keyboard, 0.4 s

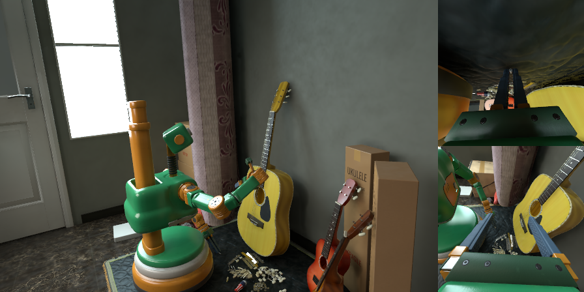R 97 441 1244, -19 44 87, 97 -4 23, 80. L -72 934 1485, 52 75 -41, 62 1 79, 8. Camera 957, -1 19 98, 100 7 0

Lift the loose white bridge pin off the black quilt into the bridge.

L> r9 x3
